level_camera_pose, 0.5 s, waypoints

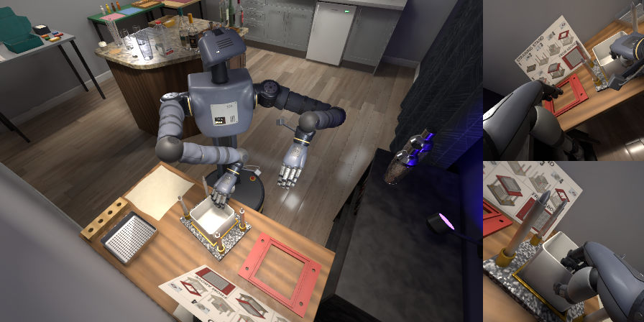R -96 851 492, -19 93 -32, -47 -37 -80, 20, tips 15 29 124, 21 64 126, 4 64 125, -13 65 122, -27 67 109. L 161 697 532, -4 100 -8, 48 9 87, 96, tips 15 12 123, 21 -106 124, 4 -106 125, -13 -107 122, -28 -104 102. Base. Camera 950, -2 75 66, 100 2 0
R476713373481593468453463420020t500500500i500500500m500500500r500500500l500500500 L540674383496600492548509587096t500500500i500500500m500500500r500500500l500500500 B500500500

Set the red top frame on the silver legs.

R476677373480593469453463420020 L540673383
